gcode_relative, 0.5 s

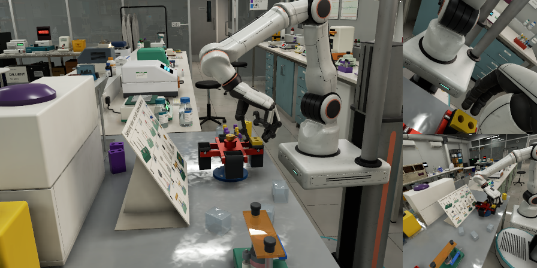R 351 159 985, -2 0 -100, -100 6 2, 42, tips 21 35 177, 33 98 178, 9 98 178, -14 59 86, -31 57 78. Base. Camera 652 1279 1374, -10 -94 -31, -99 11 -2

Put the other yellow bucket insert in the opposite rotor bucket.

G91 G1 X-8.6 Y-66.1 Z35.5 A0.2 B0.0 C8.1 S50.2
M100 (thumb) -0.1 -1.8 0.0
M100 (index) 0.0 2.3 0.0
M100 (middle) 0.0 2.4 0.0
M100 (ring) 0.1 -0.3 4.9
M100 (little) 0.9 -1.0 4.2
